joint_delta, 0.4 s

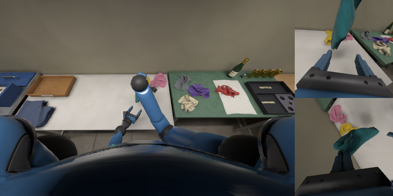R joints -41 20 122 -25 -105 -46, 521 45 442, 67 4 -74, -71 32 -63, 7. L joints -12 -29 105 64 -13 115, 425 94 186, 86 -40 -33, -40 -91 5, 73. Torso joints 841. Base. Head 0 60. Camera 97 0 950, 50 0 -87, 0 -100 0

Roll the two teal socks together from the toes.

R498506511504495390499 L488499494606510577503 B500500500
